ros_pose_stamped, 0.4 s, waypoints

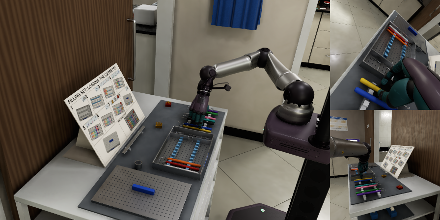R 428 124 908, 0 0 -100, -13 99 0, 4, tips 14 33 124, 16 61 125, 7 44 74, -10 40 66, -21 39 59. Base. Camera 58 1297 1646, 38 -79 -48, -89 -45 5
pose: {position: {x: 0.4284, y: 0.1240, z: 0.9084}, orientation: {x: -0.066, y: 0.998, z: -0.001, w: 0.000}}
gripper: {position: 0.0038}
thumb: {thumb_x: 0.0145, thumb_y: 0.0334, thumb_z: 0.1240}
index: {index_x: 0.0160, index_y: 0.0606, index_z: 0.1250}
middle: {middle_x: 0.0065, middle_y: 0.0438, middle_z: 0.0742}
ring: {ring_x: -0.0097, ring_y: 0.0398, ring_z: 0.0659}
little: {little_x: -0.0214, little_y: 0.0389, little_z: 0.0592}
base: {forward: 0.0000, left: 0.0000, turn_left: 0.000}

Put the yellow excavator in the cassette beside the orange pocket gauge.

pose: {position: {x: 0.4411, y: 0.1262, z: 0.8886}, orientation: {x: -0.065, y: 0.998, z: 0.003, w: 0.001}}
gripper: {position: 0.0040}
thumb: {thumb_x: 0.0146, thumb_y: 0.0337, thumb_z: 0.1241}
index: {index_x: 0.0158, index_y: 0.0608, index_z: 0.1250}
middle: {middle_x: 0.0063, middle_y: 0.0440, middle_z: 0.0739}
ring: {ring_x: -0.0098, ring_y: 0.0398, ring_z: 0.0660}
little: {little_x: -0.0209, little_y: 0.0389, little_z: 0.0589}
base: {forward: 0.0000, left: 0.0002, turn_left: 0.000}
